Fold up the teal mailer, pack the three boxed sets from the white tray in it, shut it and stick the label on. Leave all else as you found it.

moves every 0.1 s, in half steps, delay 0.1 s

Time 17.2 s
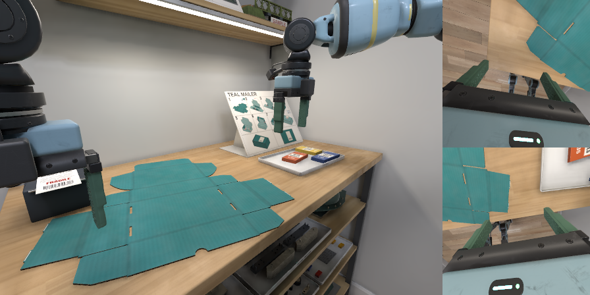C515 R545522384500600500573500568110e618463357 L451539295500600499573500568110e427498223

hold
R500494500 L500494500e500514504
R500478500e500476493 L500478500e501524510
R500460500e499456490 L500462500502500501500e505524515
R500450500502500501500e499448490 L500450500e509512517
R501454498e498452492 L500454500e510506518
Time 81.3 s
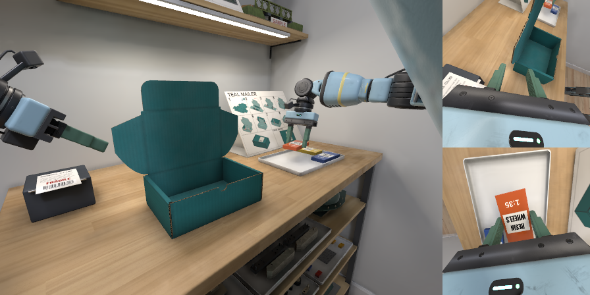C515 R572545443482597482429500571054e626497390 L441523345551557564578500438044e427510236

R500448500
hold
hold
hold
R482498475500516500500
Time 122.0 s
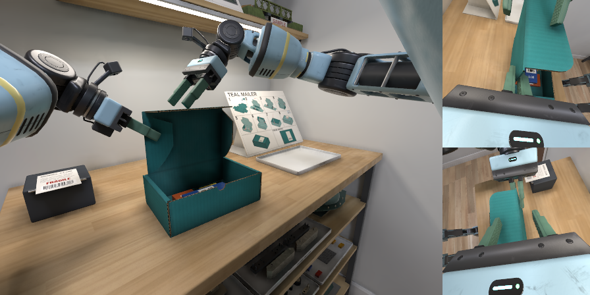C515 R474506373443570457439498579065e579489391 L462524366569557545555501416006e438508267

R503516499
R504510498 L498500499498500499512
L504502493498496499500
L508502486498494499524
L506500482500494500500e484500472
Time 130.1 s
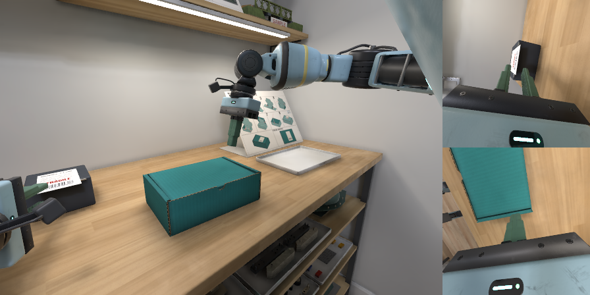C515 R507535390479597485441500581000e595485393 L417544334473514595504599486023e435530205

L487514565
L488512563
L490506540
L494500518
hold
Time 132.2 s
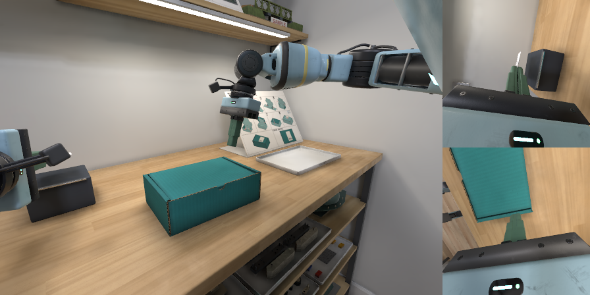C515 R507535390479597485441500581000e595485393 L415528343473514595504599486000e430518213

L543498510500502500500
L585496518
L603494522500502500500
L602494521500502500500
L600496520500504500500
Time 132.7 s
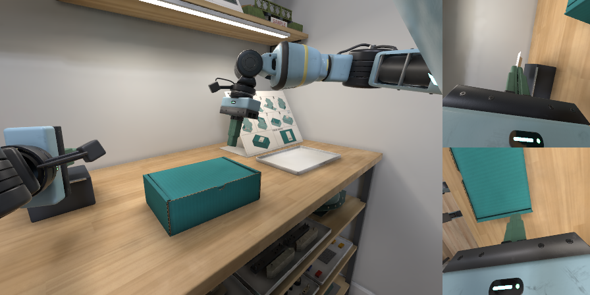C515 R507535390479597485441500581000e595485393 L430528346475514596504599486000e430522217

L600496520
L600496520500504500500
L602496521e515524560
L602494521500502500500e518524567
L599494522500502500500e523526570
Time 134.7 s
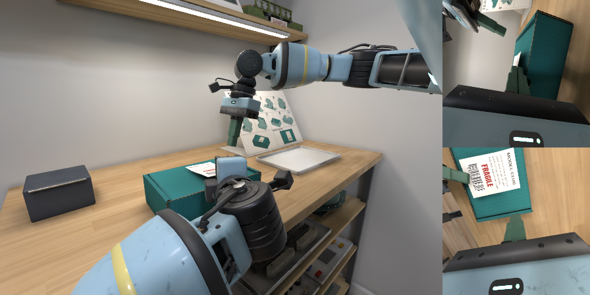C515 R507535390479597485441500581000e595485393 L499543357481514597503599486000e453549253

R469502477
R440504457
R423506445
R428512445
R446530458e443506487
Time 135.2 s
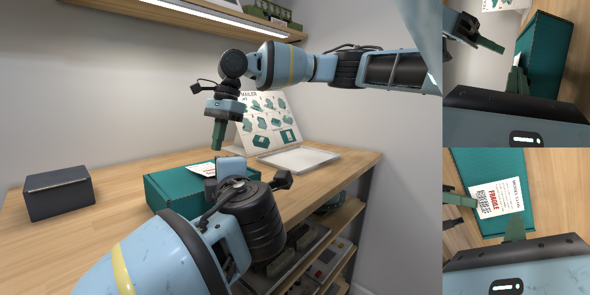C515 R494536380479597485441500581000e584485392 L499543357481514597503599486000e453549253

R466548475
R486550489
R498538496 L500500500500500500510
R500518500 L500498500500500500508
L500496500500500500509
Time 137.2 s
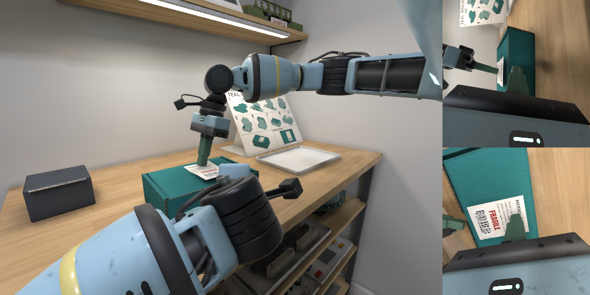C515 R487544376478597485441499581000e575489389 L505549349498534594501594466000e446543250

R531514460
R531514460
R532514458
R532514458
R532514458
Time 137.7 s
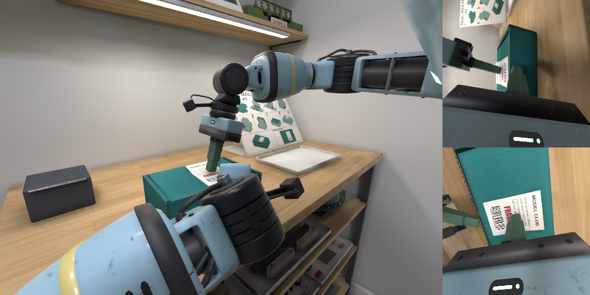C515 R494545366478597486442498581000e581488391 L505549349498534594501594466000e446543250

R532514458
R529514459
R521514473e506498501
hold
hold
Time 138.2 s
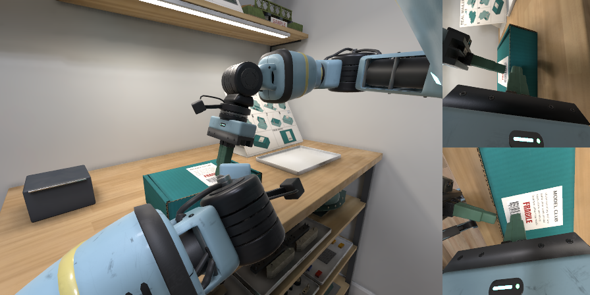C515 R499545359478597486442498581000e584487392 L505549348498534594501594466000e446543250

hold
R505480496 L507494492
R509448501498500496515 L512480479500500500510
R525438524 L504450477500500500506
R551454547500500500528 L484430481500500500511
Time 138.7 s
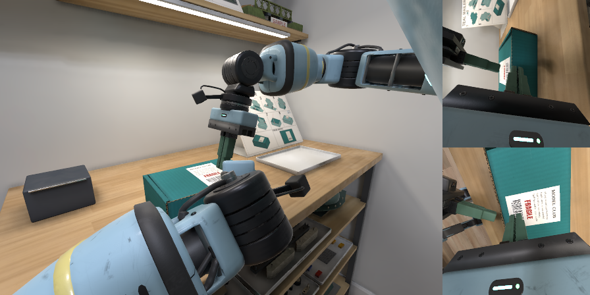C515 R501538360479597485441500581009e584485392 L506546346498534594501594466009e446543250

R563464559 L449444481
R564466561498500499516e575488503 L418470477500500500516e444448429
R561466558e573488499 L402482474
R561466558500500500516e568492496 L400484473500500500509
R565466560 L402486474
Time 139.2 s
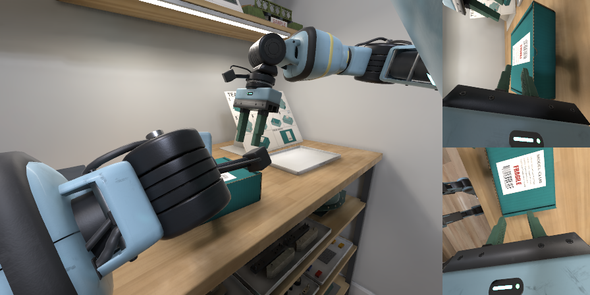C515 R517528375479597485441500581052e603482393 L488535340498534594501594466029e435531239

R559466557 L402486474500500500510
R537482536 L400484475
R512494512 L402484474500500500509
L400484473
L408486475
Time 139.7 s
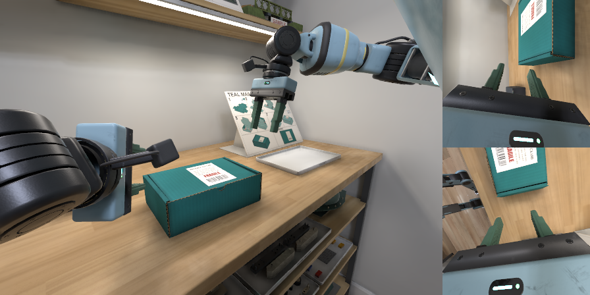C515 R528522385479596484441500581060e615482391 L461531333498535594501594465050e429517214

L444492485
L480496495
L497502501500500500500
hold
hold
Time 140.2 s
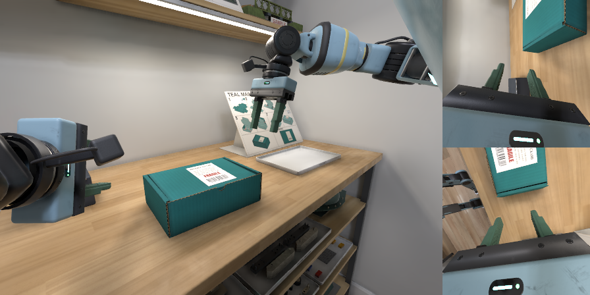C515 R528523385479597485441500581060e615482392 L451529330498534594501594466050e429510205

L502500501
hold
hold
hold
hold
hold
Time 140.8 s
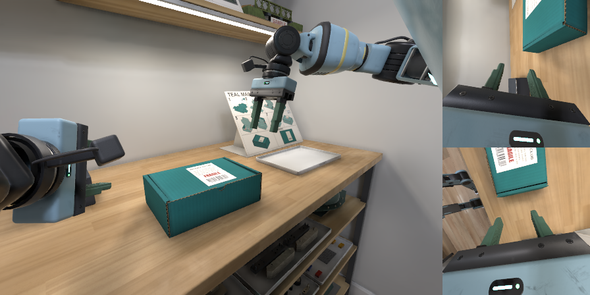C515 R527522385479597485441500581060e615482392 L451529330498534594501594466050e429510205

hold
hold
hold
hold
hold
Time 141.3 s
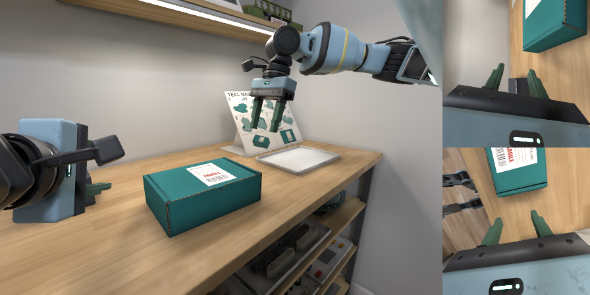C515 R527523385479597485441500581060e615482392 L451529330498534594501594466050e429510205

done
